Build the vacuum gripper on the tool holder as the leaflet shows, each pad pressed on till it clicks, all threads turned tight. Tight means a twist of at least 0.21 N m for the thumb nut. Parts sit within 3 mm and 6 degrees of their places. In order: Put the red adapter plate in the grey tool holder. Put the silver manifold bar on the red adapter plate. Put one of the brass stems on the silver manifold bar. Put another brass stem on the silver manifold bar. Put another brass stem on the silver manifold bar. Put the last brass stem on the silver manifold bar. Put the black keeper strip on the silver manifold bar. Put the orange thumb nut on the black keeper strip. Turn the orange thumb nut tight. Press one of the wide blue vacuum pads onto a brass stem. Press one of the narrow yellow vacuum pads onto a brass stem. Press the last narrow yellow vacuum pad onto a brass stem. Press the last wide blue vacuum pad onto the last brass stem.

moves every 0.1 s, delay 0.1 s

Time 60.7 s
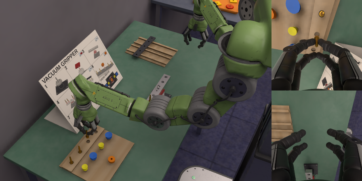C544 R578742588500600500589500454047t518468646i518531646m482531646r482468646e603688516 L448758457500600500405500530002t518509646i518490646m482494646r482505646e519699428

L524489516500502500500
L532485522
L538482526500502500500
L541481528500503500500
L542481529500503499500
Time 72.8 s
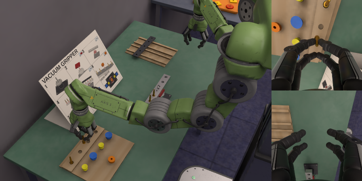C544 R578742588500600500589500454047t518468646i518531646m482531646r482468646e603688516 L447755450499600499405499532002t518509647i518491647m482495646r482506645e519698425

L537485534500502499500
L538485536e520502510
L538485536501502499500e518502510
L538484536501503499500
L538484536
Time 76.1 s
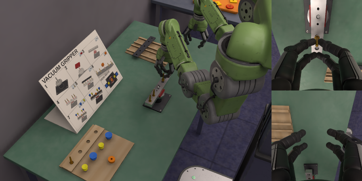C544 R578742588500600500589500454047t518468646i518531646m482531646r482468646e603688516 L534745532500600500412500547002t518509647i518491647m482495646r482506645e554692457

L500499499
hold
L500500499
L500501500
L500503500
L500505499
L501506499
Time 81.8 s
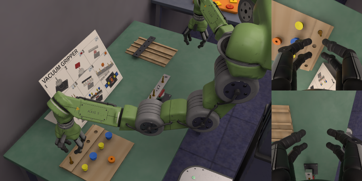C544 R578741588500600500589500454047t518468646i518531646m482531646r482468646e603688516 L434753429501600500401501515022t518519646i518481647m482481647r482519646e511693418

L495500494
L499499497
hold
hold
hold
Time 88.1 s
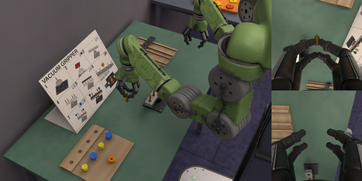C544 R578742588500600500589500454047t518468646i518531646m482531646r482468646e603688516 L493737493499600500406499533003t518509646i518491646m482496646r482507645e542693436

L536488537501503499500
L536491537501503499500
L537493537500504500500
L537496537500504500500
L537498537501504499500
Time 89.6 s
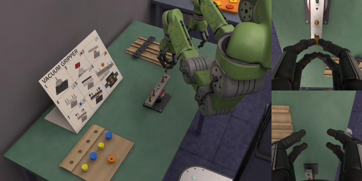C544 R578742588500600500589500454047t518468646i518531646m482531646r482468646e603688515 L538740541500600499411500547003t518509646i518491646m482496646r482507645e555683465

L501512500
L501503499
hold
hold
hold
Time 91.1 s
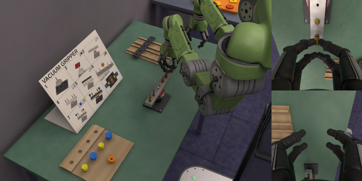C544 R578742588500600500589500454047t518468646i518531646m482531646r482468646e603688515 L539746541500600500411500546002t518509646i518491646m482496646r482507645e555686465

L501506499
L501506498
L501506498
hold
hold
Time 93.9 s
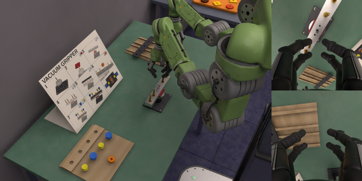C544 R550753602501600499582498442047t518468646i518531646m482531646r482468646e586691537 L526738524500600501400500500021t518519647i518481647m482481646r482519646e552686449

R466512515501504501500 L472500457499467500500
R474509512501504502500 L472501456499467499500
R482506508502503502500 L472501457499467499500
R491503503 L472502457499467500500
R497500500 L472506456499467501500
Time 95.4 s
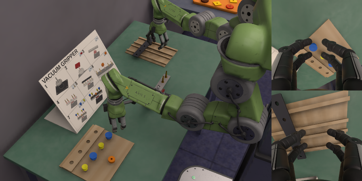C544 R529761611500600500576500435047t518468646i518531646m482531646r482468646e574687549 L477751454500600500534500406021t518519647i518481647m482481646r482519646e546689419

L474512461500470501500
L478510467500474501500
L483508474499480501500
L489505482499487500500
L494502490500493501500
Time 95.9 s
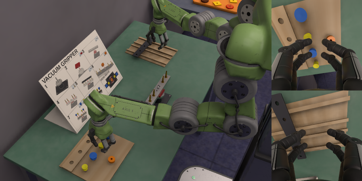C544 R529761611500600500576500435047t518468646i518531646m482531646r482468646e574687549 L464758436500600500576500435021t518519647i518481647m482481646r482519646e538690416

L498501496500497501500
hold
hold
hold
L501499499
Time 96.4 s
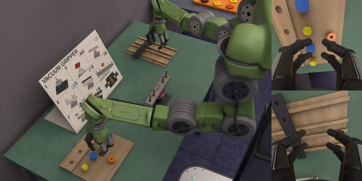C544 R529761611500600500576500435047t518468646i518531646m482531646r482468646e574687549 L462759433500600500580500440021t518519647i518481647m482481646r482519646e537690416

R500499498
hold
hold
hold
B500496504
B500485515
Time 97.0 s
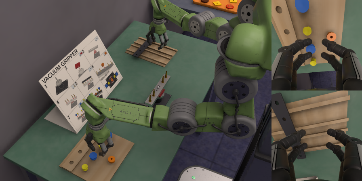C544 R529761611500600500576500435047t518468646i518531646m482531646r482468646e574687548 L462759433500600500580500440021t518519647i518481647m482481646r482519646e537690416

B501471529
B502461539
B502456543
B501459540
B501469532
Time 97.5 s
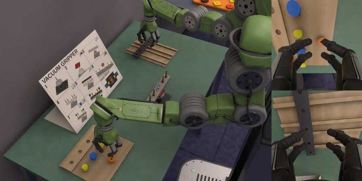C544 R516762617500600500584500445047t518468646i518531646m482531646r482468646e568687559 L472759432500600500587500451021t518519647i518481647m482481646r482519646e547690423

B501483518
hold
hold
hold
hold
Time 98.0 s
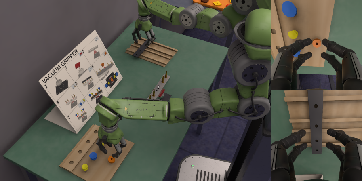C544 R510761618500600501586500449047t518468646i518531646m482531646r482468646e565687564 L474759431500600501589500455021t518519647i518481647m482481646r482519646e552690427

hold
hold
hold
hold
hold
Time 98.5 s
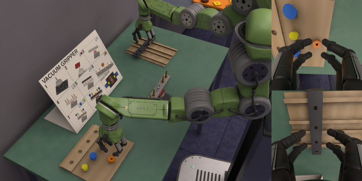C544 R511762619500600500586500449047t518468646i518531646m482531646r482468646e565687564 L475759432500600500589500455021t518519647i518481647m482481646r482519646e552690427

R501499497e498494501
R500506498e497495502
R499512499
R500517498
R499516499
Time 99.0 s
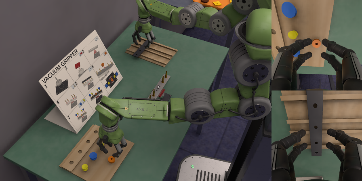C544 R510765618500600500586500449047t518468646i518531646m482531646r482468646e564686565 L475759431500600500589500455021t518519647i518481647m482481646r482519646e552689427

R500515499
R501512498
R502507498
hold
hold
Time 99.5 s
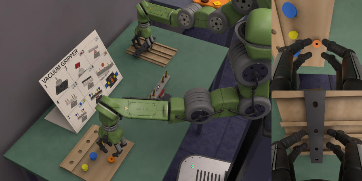C544 R510772618500600500586500449047t518468646i518531646m482531646r482468646e563687566 L475759432500600500589500455021t518519647i518481647m482481646r482519646e552689427

R501500501t500502500i500498500m500498500r500502500
R501501502500501500500t500507500i500492500m500492500r500508500
Rt500502500i500499500m500499500r500501500
Rt500505500i500492499m500492499r500508499
Rt500501500i500498500m500499500r500502500
Rt500504501i500496501m500496501r500504501
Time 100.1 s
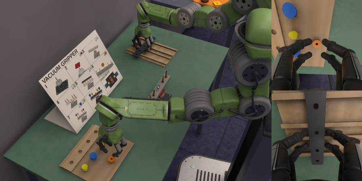C544 R510773619500600500586500448039t518472646i518527646m482527646r482472646e563687567 L475759432500600500589500455021t518519647i518481647m482481646r482519646e552689427

Rt500504501i500501501m500502501r500499501
R501498499t500504500i500501500
R502492499t500505498i500491497m500492498r500508498
R502484499t500510496i500480493m500482494r500518494
R501481500t500516493i500472489m500474490r500525490
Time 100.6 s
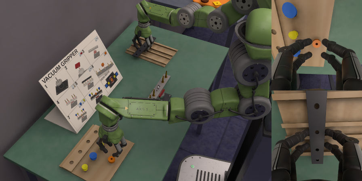C544 R510771619500600500586500448033t518477647i518525647m482525647r482475647e563687566 L475759432500600500589500455021t518519647i518481647m482481646r482519646e552689427

R501484499t500514495i500480492m500480492r500520492
R501490499t500493504i500513506m500511505r500489505
Ri500518508
R501499499
hold
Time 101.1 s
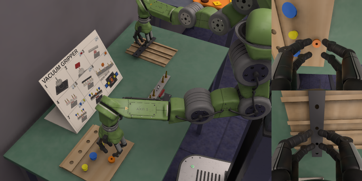C544 R510765619500600500586500448016t518482646i518515645m482515645r482485645e564686565 L475759432500600500589500455021t518519647i518481647m482481646r482519646e552689427

Rt500499500
Rt500494499i500507500m500507500r500494500
Rt500489499i500512500m500512500r500488500
Rt500490500
Rm500506500
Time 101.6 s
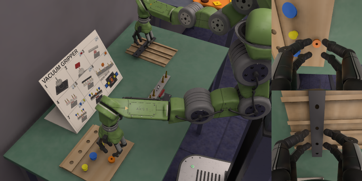C544 R510765619500600500586500448036t518474646i518526646m482526646r482475647e564686565 L475759432500600500589500455021t518519647i518481647m482481646r482519646e552689427

hold
hold
R501505499500501500500
R502513498
R502516498500501500500
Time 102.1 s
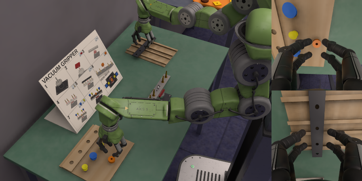C544 R510766619500600500585500448048t518468647i518532646m482532646r482468647e564686566 L475759432500600500589500455021t518519647i518481647m482481646r482519646e552689427

R501514499
R501509499
R501503499
hold
hold
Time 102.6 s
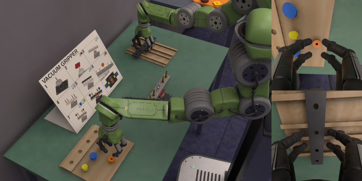C544 R510773619500600500585500447048t518468647i518532646m482532646r482468647e563687567 L475759432500600500589500455021t518519647i518481647m482481646r482519646e552689427

R501499499t500504500i500497500m500496500r500504500
R501500499t500509500i500491500m500491500r500509500
Rt500502500i500497500m500497500r500503500
Rt500507498i500489497m500489497r500511497
Rt500504500i500497500m500497500r500504500
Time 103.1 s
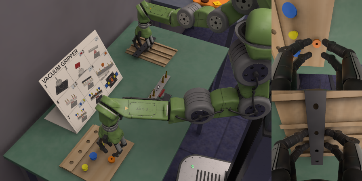C544 R510773619500600500585500447037t518473647i518527646m482526646r482473646e563687567 L475759432500600500589500455021t518519647i518481647m482481646r482519646e552689427

Ri500500501m500500501r500500501
Rt500503499i500495499m500494499r500506499
R501498498t500509497i500483495m500483495r500516495
R501493498t500516494i500475490m500474490r500525490
R501486499i500477491
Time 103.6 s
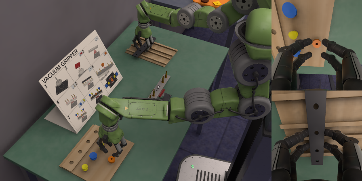C544 R510773618500600500585500447032t518476646i518524646m482524646r482476646e563687566 L475759432500600500589500455021t518519647i518481647m482481646r482519646e552689427

R501482499i500478492m500477491
R501481499
R501487499r500523491
hold
hold
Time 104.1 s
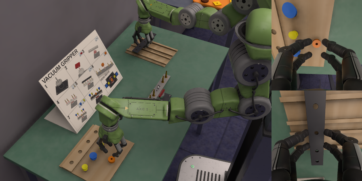C544 R510765618500600500585500447030t518476646i518523646m482523646r482476646e564686565 L475759432500600500589500455021t518519647i518481647m482481646r482519646e552689427

hold
R502495491
R504490481
R505484470
R506480461
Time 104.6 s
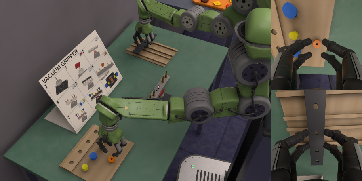C544 R511763613500600500585500447030t518476646i518523646m482523646r482476646e566688562 L474759432500600500589500455021t518519647i518481647m482481646r482519646e552689427

R507477453500499499500
R507476450
R507476450499499499500
R508476450499499499500
R508476450499499499500
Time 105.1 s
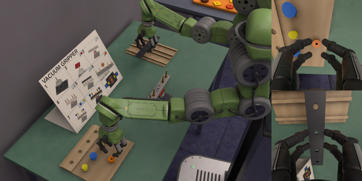C544 R513752591500600501585501448030t518476646i518523646m482523646r482476646e576693545 L475759431500600500589500455021t518519647i518481647m482481646r482519646e552689427

R507476450499499499500
R507478449499499499500
R508481448499499499500
R508487446499499499500e517495481 Le499501500
R508494445499499499500e516498483
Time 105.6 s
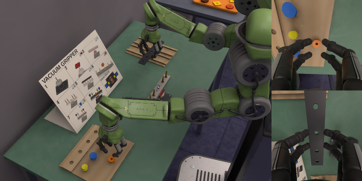C544 R517739560500600501587501450030t518476646i518523646m482523646r482476646e586692531 L475759431500600500589500455021t518519647i518481647m482481646r482519646e552689427

R508498445499499499500e515502485
R508500445499499499500e514503487
R508500445e512502489
R508500446499499499500
R508500451499498500500
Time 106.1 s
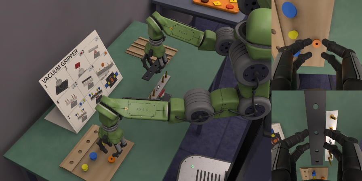C544 R521738531501600502587500451030t518476646i518523646m482523646r482476646e595692523 L475759431500600500589500455021t518519647i518481647m482481646r482519646e552690427

R507500458
R506502469
R504504479
R502509488
R501513494
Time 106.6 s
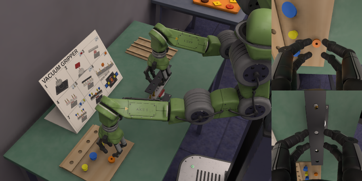C544 R523739513500600501588500453030t518476646i518523646m482523646r482476646e598694520 L475759431500600500589500455021t518519647i518481647m482481646r482519646e552690427

R501509498
R501502500
hold
hold
hold
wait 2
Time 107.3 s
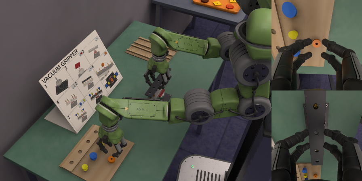C544 R524743512501600501588500453030t518476646i518523646m482523646r482476646e598696520 L475759431500600500589500455021t518519647i518481647m482481646r482519646e552690427

hold
R502501501501499500500
R502503501501498499500
R502506501
R501508501
R501509500
R501510500
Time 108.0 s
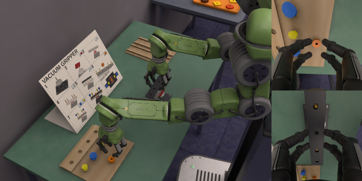C544 R524746512502600501589499454030t518476646i518523646m482523646r482476646e598697520 L475759431500600500589500455021t518519647i518481647m482481646r482519646e552690427

R501510500500500501500
R502509501
R502504500
R501501500
hold
